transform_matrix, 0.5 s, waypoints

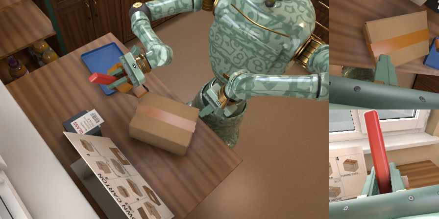R 669 -255 310, 90 -37 -25, -32 -93 20, 22. L 502 53 249, 24 -32 -92, -11 -95 30, 0. Base. Camera 1003 189 1054, -44 -27 -86, -64 77 9
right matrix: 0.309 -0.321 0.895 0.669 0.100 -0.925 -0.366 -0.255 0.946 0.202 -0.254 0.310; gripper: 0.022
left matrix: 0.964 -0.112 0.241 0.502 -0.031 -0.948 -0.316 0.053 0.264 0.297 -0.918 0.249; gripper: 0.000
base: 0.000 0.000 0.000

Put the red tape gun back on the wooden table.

right matrix: 0.315 -0.319 0.894 0.669 0.101 -0.925 -0.366 -0.256 0.944 0.205 -0.259 0.310; gripper: 0.012
left matrix: 0.964 -0.112 0.241 0.503 -0.032 -0.949 -0.315 0.052 0.264 0.296 -0.918 0.248
base: 0.004 -0.125 0.190
